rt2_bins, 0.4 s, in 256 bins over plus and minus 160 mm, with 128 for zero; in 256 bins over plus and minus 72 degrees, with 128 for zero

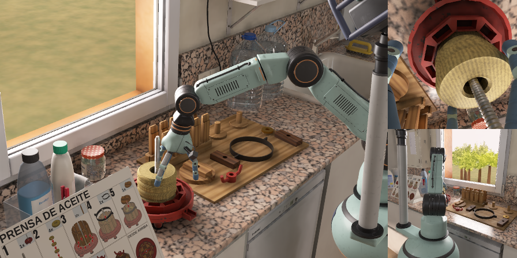R 484 427 140, 13 12 -98, 72 67 17, 142, tips 0 -81 147, 71 40 147, -71 40 147. Base. Camera -508 1570 1060, 55 -70 -45, -77 -64 4

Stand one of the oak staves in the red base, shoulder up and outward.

0 127 127 132 128 128 128 0 128 132 128 124 126 128 132 126 129 128 128 128
